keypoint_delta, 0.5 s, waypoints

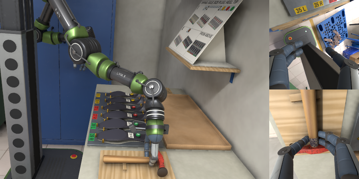R 100 490 681, 0 100 0, -8 0 100, 19, tips 0 -19 145, 12 17 146, -12 17 147. L -295 359 1328, 1 91 -42, -35 -39 -85, 58, tips 0 39 146, 12 -37 147, -12 -37 147. Base. Camera 1321, 3 33 94, 100 -9 0

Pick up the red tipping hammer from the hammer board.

R500464500498500516501500485t500527486i500480492m500479491 L500500500501502504498498496t500500500i500499500m500500500 B500500500
